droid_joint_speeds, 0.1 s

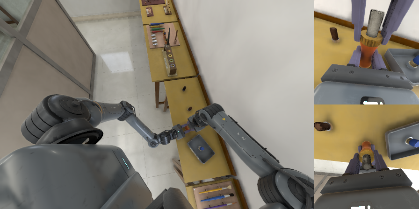R joints 84 5 -115 81 -64 -2 -3, 456 -7 95, -1 -1 -100, -19 -98 1, 42. L joints 21 16 -96 76 64 -20 -142, 459 -8 39, 94 -26 -21, -27 -96 0, 34. Torso joints 515. Base. Camera 195 44 822, 23 28 -93, 78 -63 0

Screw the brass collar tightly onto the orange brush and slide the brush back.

[0.16, -0.06, -0.25, 0.09, 0.18, 0.14, -1.19, 0.65, 0.09, 0.18, -0.08, 0.16, -0.22, 0.11, 0.11, 1.00, 0.000, 0.000, 0.000, 0.00]
